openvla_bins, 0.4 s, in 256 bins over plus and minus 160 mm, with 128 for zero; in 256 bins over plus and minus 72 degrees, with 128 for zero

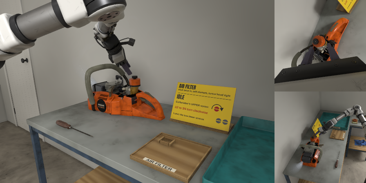R -43 -109 926, 42 60 68, 16 68 -71, 45. Base. Camera 364, -4 -97 -24

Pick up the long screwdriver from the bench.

109 125 105 146 83 99 105 128 128 128
